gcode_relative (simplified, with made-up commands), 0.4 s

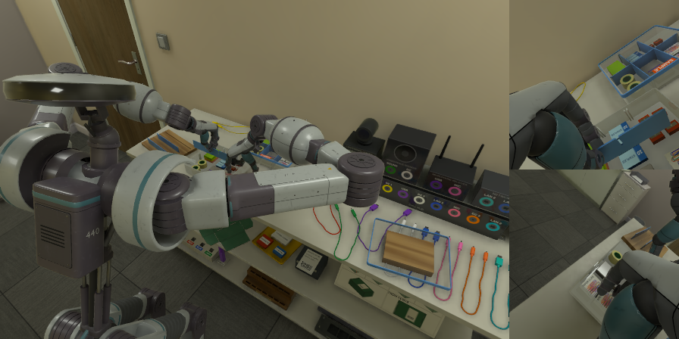R 561 -176 95, 0 -9 -100, -1 100 -9, 72, tips 21 -5 153, 21 121 154, 9 54 93. L 656 15 113, 5 -2 -100, -97 25 -5, 0, tips 22 -49 152, 29 -66 154, 6 -67 153. Base. Camera -327 -601 943, 70 29 -65, 35 -94 -5

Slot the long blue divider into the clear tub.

T1 G91 G1 X0.0 Y0.0 Z0.0 A0.0 B0.0 C0.0 S71.2
T2 G91 G1 X-10.1 Y-23.4 Z-9.9 A0.0 B0.2 C0.7 S0.3
